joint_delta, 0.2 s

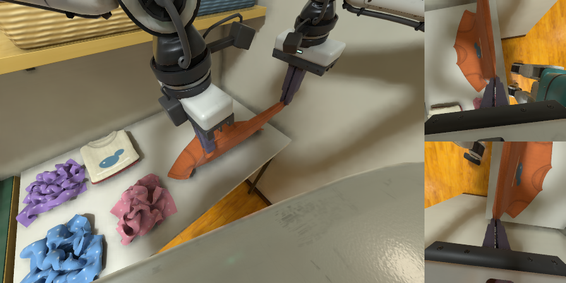R joints 127 65 -111 111 -82 102 -64, 413 -368 1046, 6 -19 -98, 95 30 0, 3. L joints 127 6 -100 104 -58 68 19, 326 -83 1046, 5 -16 -99, -95 -30 0, 4. Torso joints 348. Base. Head -20 52. Camera 141 -26 1310, 58 -21 -79, -34 -94 0

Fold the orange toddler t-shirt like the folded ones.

R534489515483528541494498 L523507532481530538491498 B500500500
